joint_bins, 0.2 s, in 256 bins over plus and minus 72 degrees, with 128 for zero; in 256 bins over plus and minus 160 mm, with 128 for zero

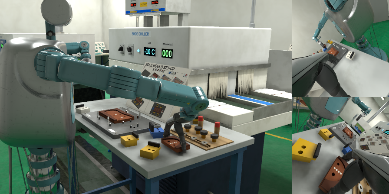R joints 90 54 -100 67 131 -75 -98, 503 -335 25, 0 0 -100, -17 99 0, 96, tips 15 -15 122, 21 109 123, 4 108 124. L joints 95 110 -85 111 129 -88 -84, 266 449 153, 0 0 -100, -8 100 0, 96, tips 15 22 117, 21 -115 119, 4 -115 120. Torso joints 291. Base. Camera 66 -1257 442, 32 92 -23, 95 -32 1

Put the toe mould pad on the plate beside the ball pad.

136 131 126 136 129 127 137 248 128 128 128 128 128 128 128 128 128 128 128 128 128 128 128 128 255 128 128 128 128 128 128 128 128 128 129 128 128 128
